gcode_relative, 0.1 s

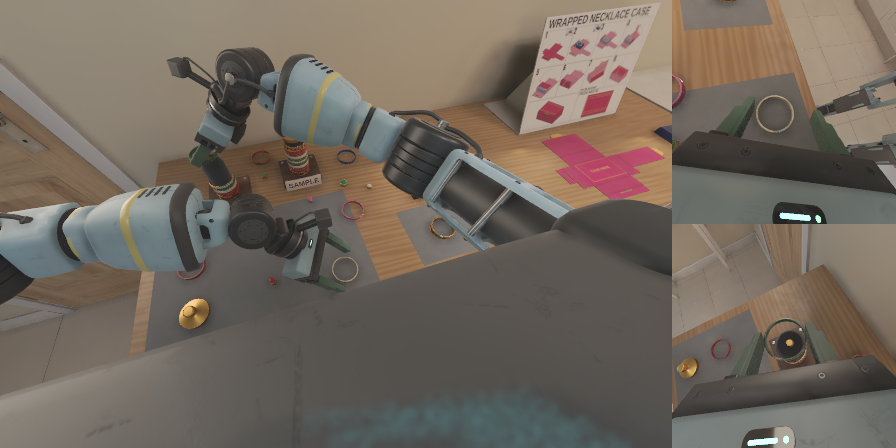R 622 148 1000, 18 69 -70, 97 -25 1, 57. L 325 -79 879, -30 -64 -71, -91 42 0, 78. Base. Camera 165 -19 1328, 50 -15 -85, -28 -96 0

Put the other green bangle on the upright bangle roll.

T1 G91 G1 X1.5 Y-1.8 Z-7.9 A0.0 B0.0 C0.0 S47.6
